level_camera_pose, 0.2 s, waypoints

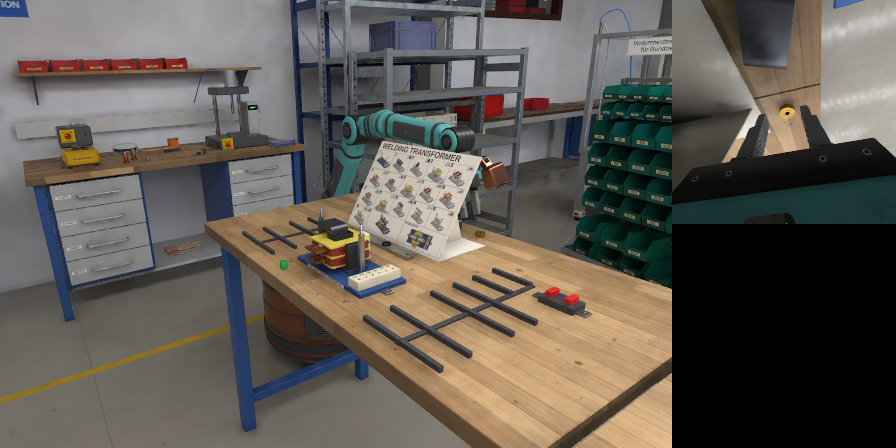R 400 426 1377, 17 95 -25, 84 0 55, 45. Base. Camera 495, -1 31 95, 100 3 0
R600607594517595475584500555045 B500500500

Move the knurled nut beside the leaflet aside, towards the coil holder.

R603610589517595474584500555044
